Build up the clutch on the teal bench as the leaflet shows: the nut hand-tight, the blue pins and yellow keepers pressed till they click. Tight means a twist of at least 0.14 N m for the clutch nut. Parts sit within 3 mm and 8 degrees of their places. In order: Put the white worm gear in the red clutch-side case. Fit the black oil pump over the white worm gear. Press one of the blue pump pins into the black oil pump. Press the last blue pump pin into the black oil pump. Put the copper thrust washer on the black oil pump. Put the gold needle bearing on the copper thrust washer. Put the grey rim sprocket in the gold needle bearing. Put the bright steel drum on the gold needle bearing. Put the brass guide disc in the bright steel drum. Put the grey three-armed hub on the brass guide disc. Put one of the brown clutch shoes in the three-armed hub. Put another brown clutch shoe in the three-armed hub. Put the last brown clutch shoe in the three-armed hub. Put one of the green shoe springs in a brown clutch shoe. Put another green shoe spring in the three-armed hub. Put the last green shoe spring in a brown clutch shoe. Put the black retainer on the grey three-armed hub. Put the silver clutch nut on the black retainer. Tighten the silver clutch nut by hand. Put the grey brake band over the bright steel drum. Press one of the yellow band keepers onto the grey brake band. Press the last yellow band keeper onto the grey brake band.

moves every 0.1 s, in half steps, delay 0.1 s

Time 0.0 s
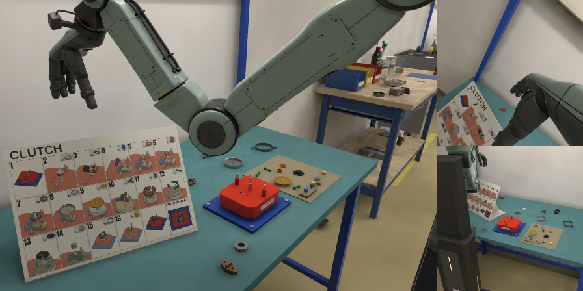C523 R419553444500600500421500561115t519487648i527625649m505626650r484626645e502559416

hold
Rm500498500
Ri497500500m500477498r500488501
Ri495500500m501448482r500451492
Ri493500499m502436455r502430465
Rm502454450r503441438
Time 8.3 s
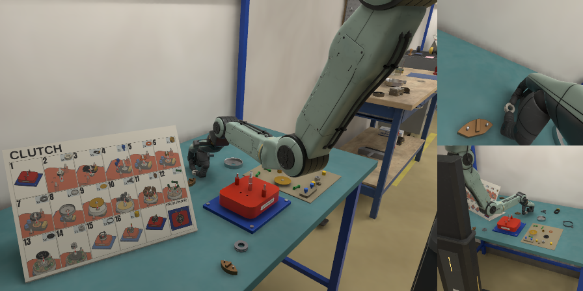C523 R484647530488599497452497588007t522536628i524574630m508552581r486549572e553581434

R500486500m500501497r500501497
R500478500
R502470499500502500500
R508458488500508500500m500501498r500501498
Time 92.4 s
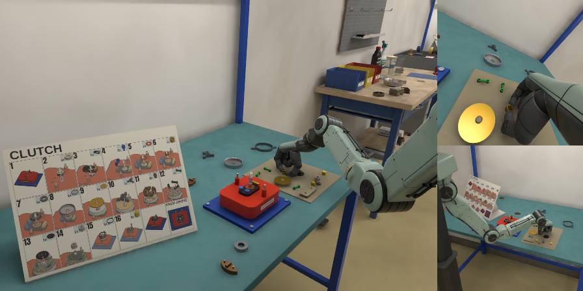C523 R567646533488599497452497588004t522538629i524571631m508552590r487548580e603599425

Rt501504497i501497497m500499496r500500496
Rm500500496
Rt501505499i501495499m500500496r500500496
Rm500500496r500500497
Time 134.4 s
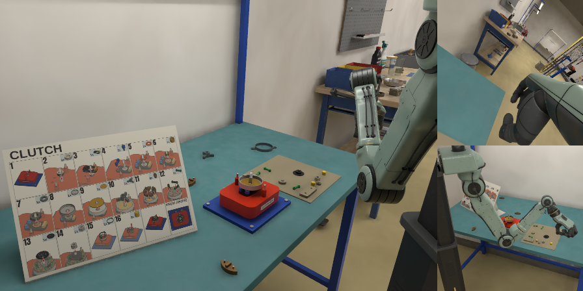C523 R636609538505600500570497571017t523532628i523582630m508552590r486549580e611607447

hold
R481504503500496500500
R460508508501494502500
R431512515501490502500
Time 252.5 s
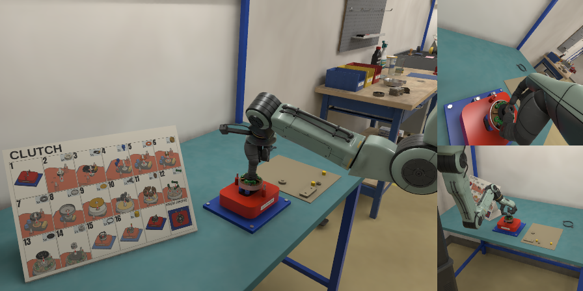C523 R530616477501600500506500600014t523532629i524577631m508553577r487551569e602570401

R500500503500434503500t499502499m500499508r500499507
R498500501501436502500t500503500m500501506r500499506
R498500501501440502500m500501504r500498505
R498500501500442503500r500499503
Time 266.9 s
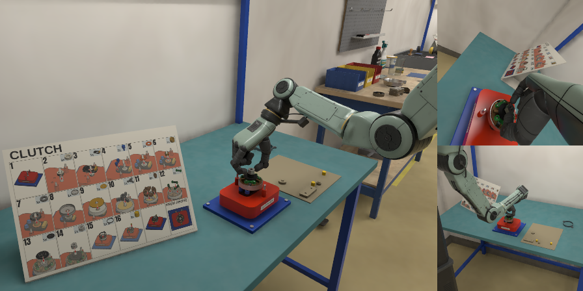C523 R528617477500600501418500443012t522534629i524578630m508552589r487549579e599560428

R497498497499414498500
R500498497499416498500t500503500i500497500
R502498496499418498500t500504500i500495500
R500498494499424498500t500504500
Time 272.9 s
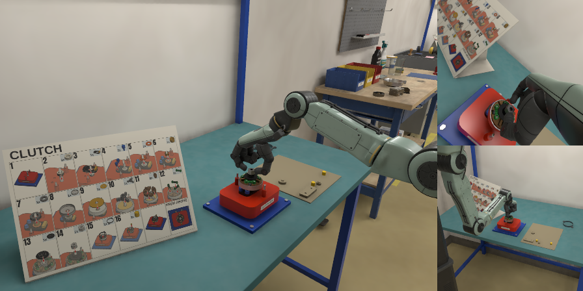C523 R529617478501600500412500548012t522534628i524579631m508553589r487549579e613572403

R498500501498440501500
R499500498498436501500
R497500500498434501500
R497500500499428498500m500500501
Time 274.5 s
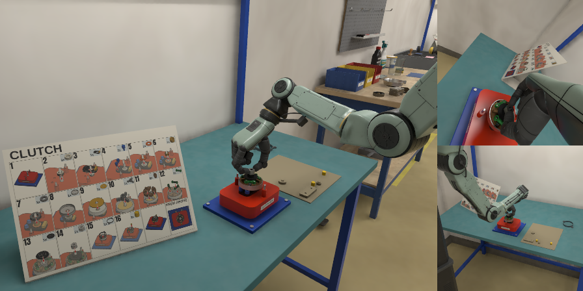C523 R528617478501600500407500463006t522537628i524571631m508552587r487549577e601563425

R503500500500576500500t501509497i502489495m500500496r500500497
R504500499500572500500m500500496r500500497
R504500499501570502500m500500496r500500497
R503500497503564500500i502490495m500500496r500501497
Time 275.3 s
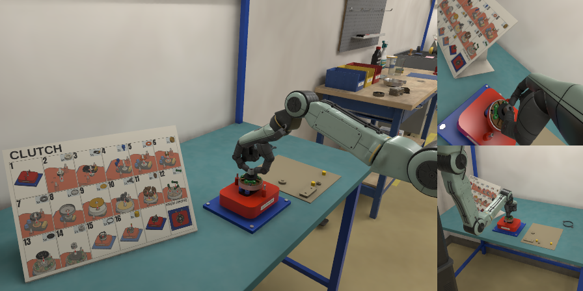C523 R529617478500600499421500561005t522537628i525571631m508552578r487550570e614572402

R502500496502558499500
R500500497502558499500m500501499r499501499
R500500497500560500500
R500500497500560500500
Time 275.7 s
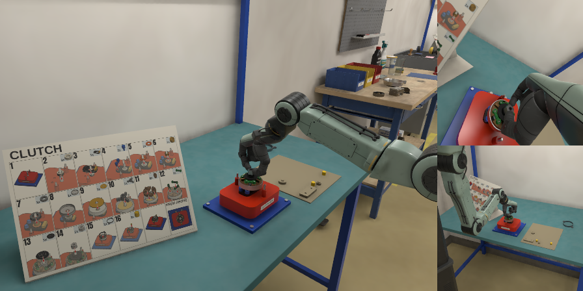C523 R530617478499600500462500592006t522537628i524571631m508554576r486551568e612573398

R499500496502562499500
R499500496500566497500
R499500496499570498500
R499500496500574500500
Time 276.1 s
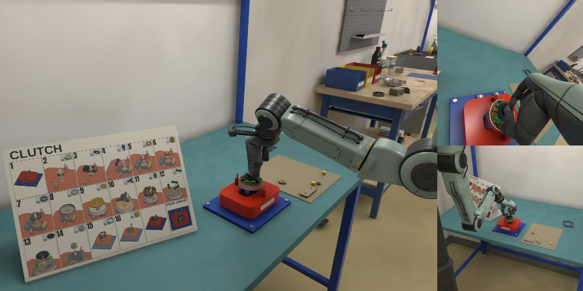C523 R530617477499600500511500599006t522537628i524571631m508554576r486551567e603570401

R497500497499578498500
R496500495499582498500
R496500495500582497500
R495500497499582498500
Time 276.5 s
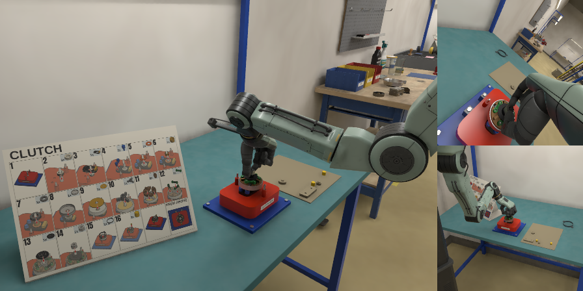C523 R530617477499600500560500580006t522537628i524571631m508554576r486551567e592566406

R496500498499570498500
R497498500499538498500
hold
hold
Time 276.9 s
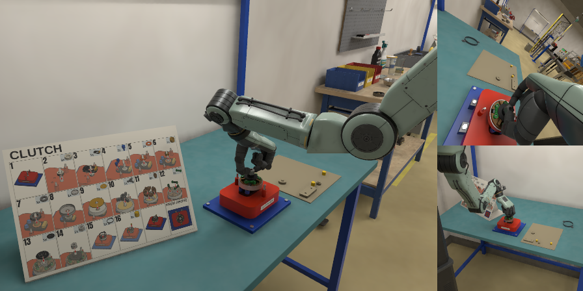C523 R530617476500600501587500549006t522537628i524571631m508554576r486551567e580558413

R497500500499494498500t501507497i502491495
R497500500499486498500t501503499i501496498
R497502503498460501500t500499500i500501500
R498502504498430501500
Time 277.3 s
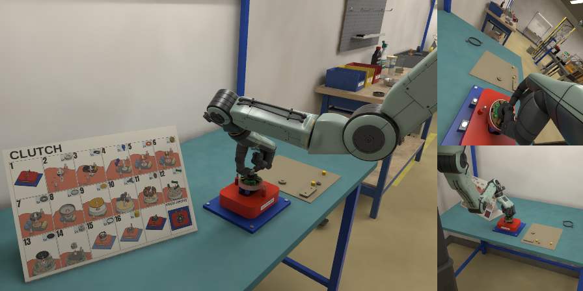C523 R530617476500600500582500557006t522537628i524571631m508554576r486551567e580558413

R501500502500418500500t500499500i500501500
R503500500503418500500t500498500
R501500502501420502500t500497500i500502499
R500502503501422502500t499494500i499506499m500499503r500499502
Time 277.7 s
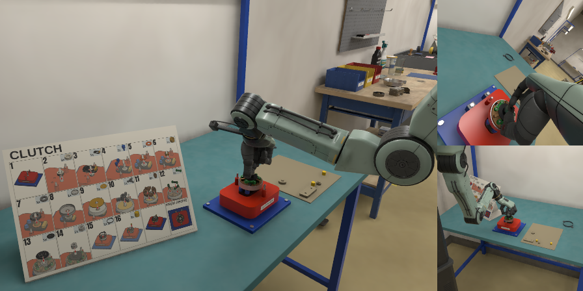C523 R530617477501600499527501596010t522534628i524574632m508554576r486551567e599569403

R500502503501426502500t500495500i499507498m500498508r500499506
R501500502501432502500t500499500i499504499m500498509r501499506
R501500502501436502500t500503500m500499508r501499507
R498500501501438502500t500504500m500500506r500499506
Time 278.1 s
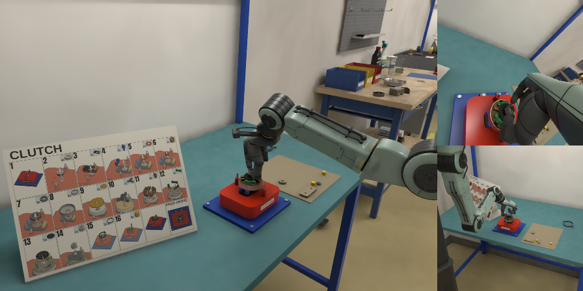C523 R530617477501600500474500597015t522531628i523580630m508552585r487550574e610572399

R498500501500440503500i500499500r500499505
R498500501498442501500m499501503r500499503
R498502501498442501500
R498500501500442503500
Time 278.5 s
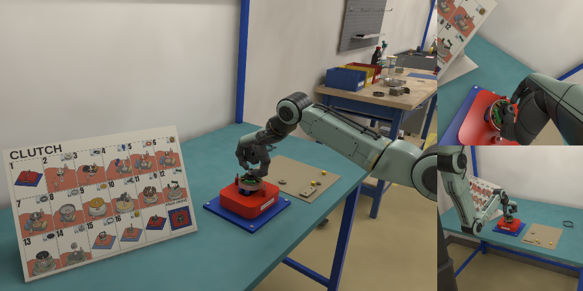C523 R529617478501600500439501579013t522534628i523579630m508552589r487549579e613573399

R498500501501442502500
R498500501500442500500
R498500501497442500500
R498500501498440501500
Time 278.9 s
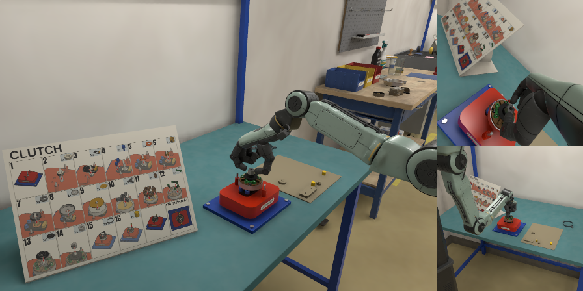C523 R529617478500600500408500539013t522534628i523579630m507553590r487548579e612572405

R497500500498436501500
R499500498497434500500
R499500498499428498500
R499500498499422498500
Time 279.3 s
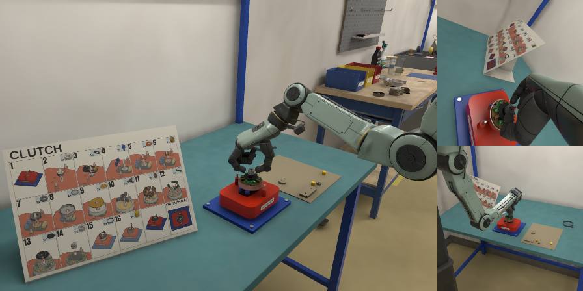C523 R528617478500600501401500488013t522534628i523579630m507553590r487548579e607568416

R497500500497420500500
R496500498497416500500
R497498497499416498500
R499498496499416498500
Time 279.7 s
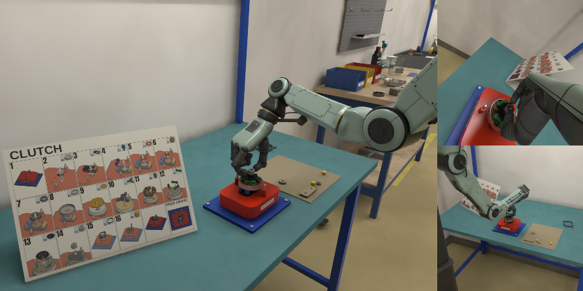C523 R527617477499600501427500431013t522534628i523579630m507553590r487548579e596558431

R502498496499418498500t500502500i500498500
R500498497499420498500t500504500i500496500
R499498496499422496500
R502498496499440496500t500498500i500496500
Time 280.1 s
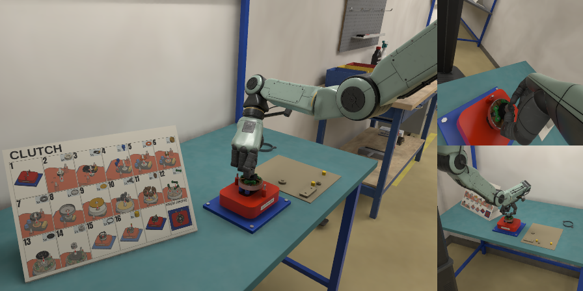C523 R527618477499600500474500404009t522536629i523577630m507553590r487548579e586547440

R502498496499460498500i500496500
R502498496499484498500i500495500
R502496499502508499500i500495500
R501500502502540499500t500502499i500499499
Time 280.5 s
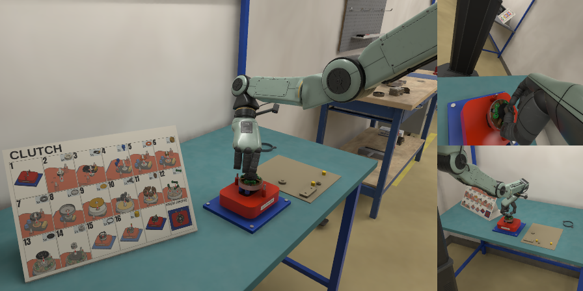C523 R527617476500600500495500400010t522534629i524572631m507553590r487548579e579539444

R501502504500566500500t501506498i501496497m500500497r500500498
R500500506500578500500t501509497i501493496m501500496r500500496
R501500504500582500500
R504502502498584501500t501509497i501491496m500500496r500500496
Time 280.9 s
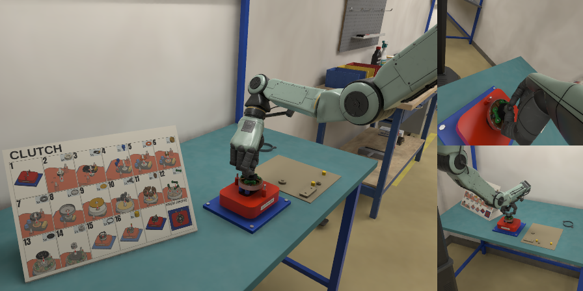C523 R527617477501600501449501414006t522537628i524571630m508553586r487548577e588549439

R504502502498584501500m500500496r500500497
R503502500500584500500m500500496r500500497
R504502499501584502500m500500496r500501497
R504502499501580502500m500500496r500501497
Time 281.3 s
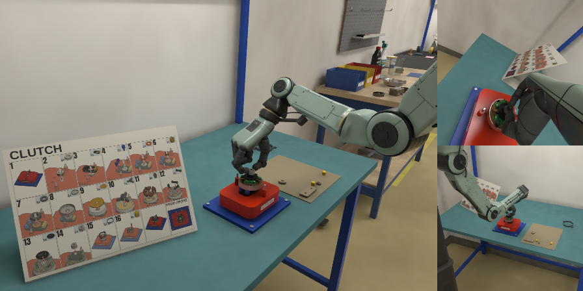C523 R528617478501600500408501462005t521538628i524571630m508553582r487549573e601562426

R503502497501576502500
R503502497501572502500t503508497m500500497r500501497
R503502497500570500500
R500502497500566500500m500501498r500501498
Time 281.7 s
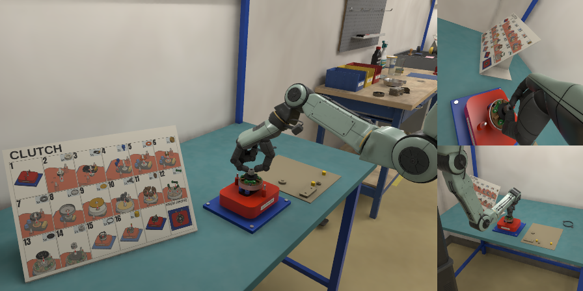C523 R529617478500600500402500518005t521538628i524571630m508553577r487550569e610570411

R500502497501562502500
R500502497503560500500
R500502497502560499500
R499502496500558500500
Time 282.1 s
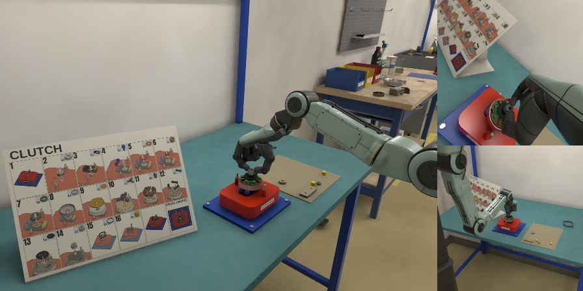C523 R529617478500600499425501566005t521538628i524571630m508554576r487551568e614573401

R499502496500558500500
R499502496502558499500
R497502497502558499500
R497502497502560499500
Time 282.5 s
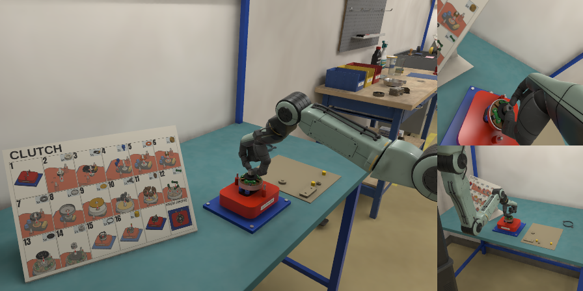C523 R530617478500600499461501592005t521538628i524571630m508554576r487551568e612573398

R497502497502562499500
R497502497502566499500
R497502497500572500500
R496502498499576498500
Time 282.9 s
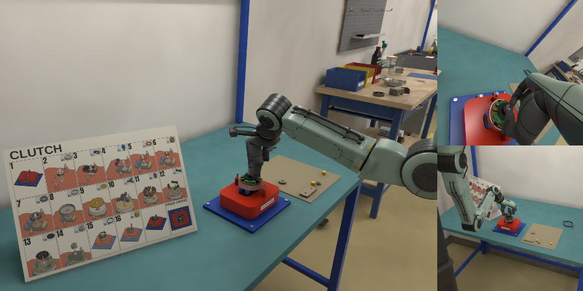C523 R530617477499600500511500599005t521538628i524571630m508554576r487551568e604571401

R496502498500580497500
R496502498500582497500
R494502500499582498500
R494502500499582498500
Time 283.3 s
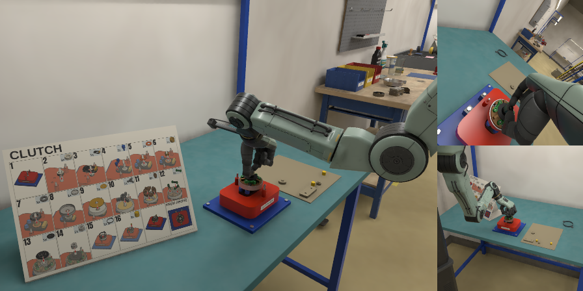C523 R530617476499600500567501575005t521538628i524571630m508554576r487551568e588564408

R496500501499570498500
R497500503499538498500
hold
R498500501
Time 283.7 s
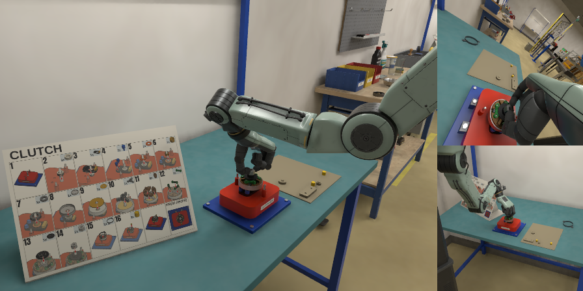C523 R530617476500600500587500549005t521538628i524571630m508554576r487551568e580558413

hold
R498502501499498498500t502505498i501495498r500501500
R498502501500494500500t500501500i500499500r500501500
R500502503500480500500t500499500i500501500r500499500
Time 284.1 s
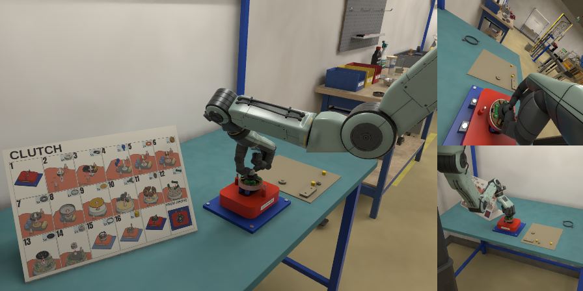C523 R530617476500600500586500551005t522538628i524571630m508554576r487551568e580558413

R500502503500450500500r500499500
R501504504500426500500t500499500i500501500
R503502503500418500500t500498500
R503502503503418500500t500495501i500503499
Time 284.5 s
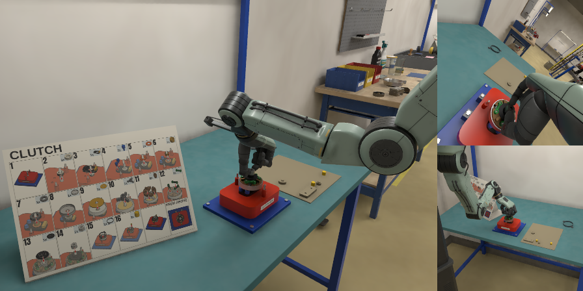C523 R530617477500600499558501581008t522537628i524574631m508554576r487550568e588564408

R501502502503420500500t499495500i499503499
R500500503501424502500
R500500503501428502500t500501500i499503500m500499505r500499504
R500500503501430502500m500498508r500499506
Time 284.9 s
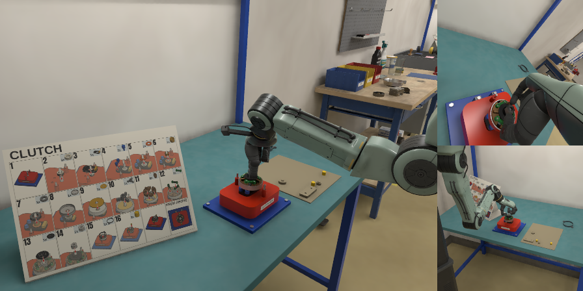C523 R530617477501600500496500600015t521532628i523577630m508553577r487550569e606571400

R500500503501434502500m500498509r500498508
R500500503501438502500t501501500m500500507r500499507
R498500501500440503500m500501505r500500505
R498500501498440501500r500500503
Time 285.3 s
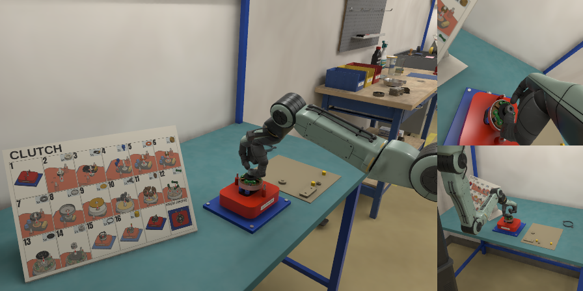C523 R529617478500600500449500586013t522534628i523579630m508552587r487548578e613573399

R498500501500442500500m500500502r500500502
R498500501501442502500
R498500501500442503500
R498500501498442501500
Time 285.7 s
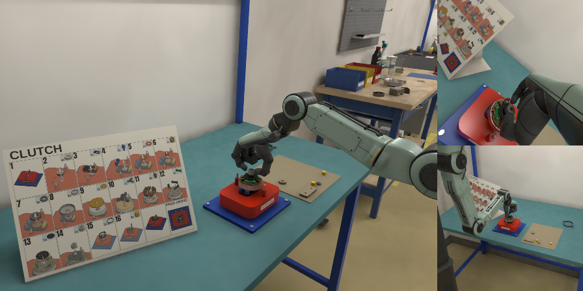C523 R529617478500600500417500555013t522534628i523579630m508552589r487548580e614572402

R498500501498440501500
R498500501498438501500
R498500501500436500500
R497500500499432498500
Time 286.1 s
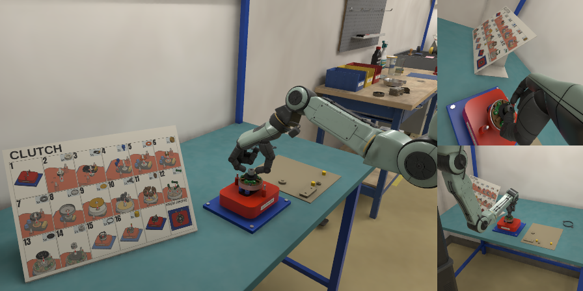C523 R528617478500600501401500510013t522534628i523579630m508552589r487548580e610570411

R499500498497428500500
R499500498497424500500
R497500500499420498500
R497500500499418498500
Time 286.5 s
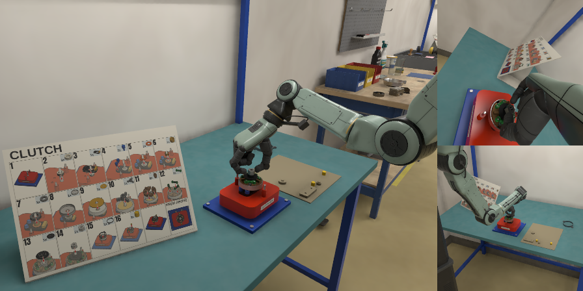C523 R528618478500600501411500454013t522534628i523579630m508552589r487548580e601563425

R497498497499416498500
R499498496499416498500
R499498496499420498500
R502498496499422498500
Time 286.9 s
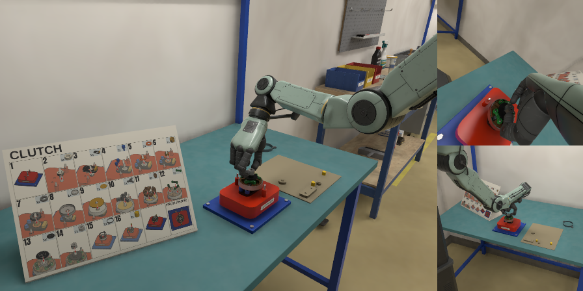C523 R527618477499600501456500410013t522534628i523579630m508552589r487548580e588550439

R502498496499436498500
R500498497500456497500
R502498499500476497500
hold
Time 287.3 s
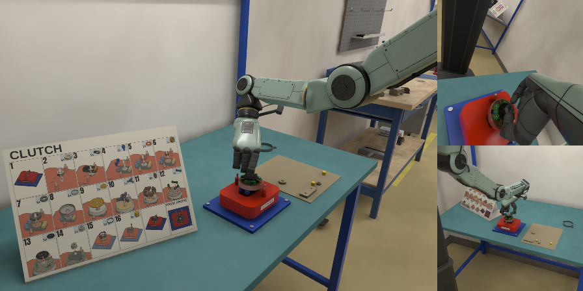C523 R528617477499600500491500400013t522534628i523579630m508552589r487548580e579540444

hold
hold
Rt500504501i500497501
Ri500496501
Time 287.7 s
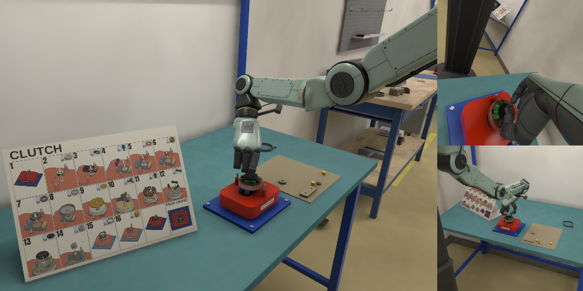C523 R528617476500600500491500400012t522534629i523578630m508552589r487548580e579540444

Rt500504500i501495500
Rt500498500i501495500
Ri501495500
R499500498i500498500
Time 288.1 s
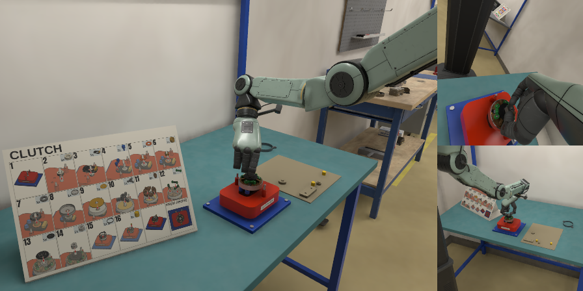C523 R528617476500600500491500400008t522535629i524573631m508552589r487548580e579540444

Rt501505498i501496498m500500499r500500499
Rt502512495i502490494m500500497r500500497
Rt501513495i502489494m500500496r500500496
Rt500510496i501490495m500500496
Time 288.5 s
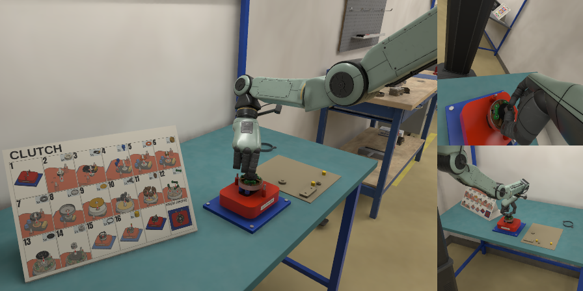C523 R528617476500600500491500400005t523537628i525571630m508552587r487548578e579540444

R501500502500522500500m500500496r500500497
R500500503500556500500t500507497i501492496m500500496r500500497
R501500504500574500500t501508497i502491496m500500496r500500497
R501500504500582500500t501510496i502489495m500500496r500501497
